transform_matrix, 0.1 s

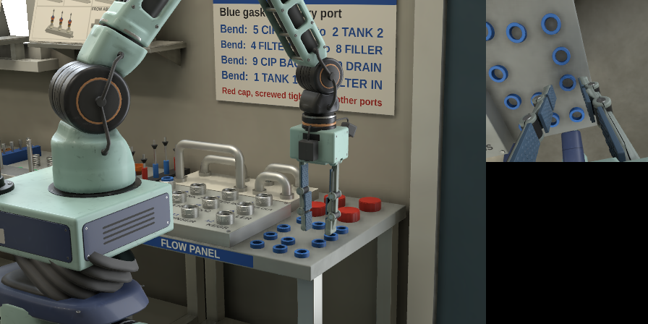R 413 -203 50, 0 1 -100, 0 -100 -1, 39. Base. Camera -889 -911 527, 81 54 -24, 55 -83 -2
matrix: 1.000 -0.004 -0.004 0.413 -0.004 -1.000 0.007 -0.203 -0.004 -0.007 -1.000 0.050; gripper: 0.039
base: 0.000 0.000 0.000

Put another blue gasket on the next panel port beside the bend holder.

matrix: 1.000 -0.004 -0.004 0.413 -0.004 -1.000 -0.001 -0.205 -0.004 0.001 -1.000 0.046
